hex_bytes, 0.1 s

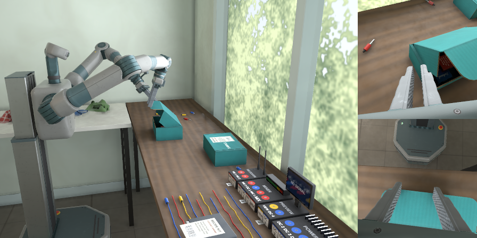R -175 449 1746, -34 94 -6, -15 1 99, 64. L -150 497 1944, 64 72 -27, -17 -21 -96, 15. Base. Camera 655, 0 30 95, 100 1 0

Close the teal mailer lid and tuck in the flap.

7FF80282A8008008007FA8797EA83E7897B9812E28800800800
